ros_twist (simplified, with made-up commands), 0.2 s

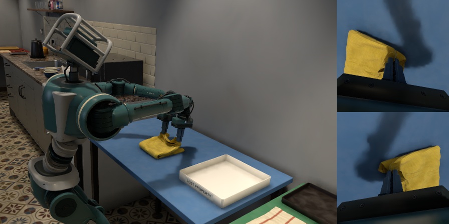R 562 -83 875, -14 0 -99, -99 9 14, 3. L 562 53 874, -14 1 -99, 98 10 -14, 4. Base. Camera -413 -1198 1507, 59 74 -31, 79 -61 5

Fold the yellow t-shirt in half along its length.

right_twist: {linear: {x: 0.003, y: 0.000, z: -0.006}, angular: {x: 0.00, y: 0.00, z: 0.00}}
right_gripper: {position: 0.005}
left_twist: {linear: {x: 0.002, y: -0.001, z: -0.004}, angular: {x: 0.00, y: 0.00, z: 0.00}}
left_gripper: {position: 0.002}
cmd_vel: {linear: {x: 0.000, y: 0.000}, angular: {z: 0.00}}
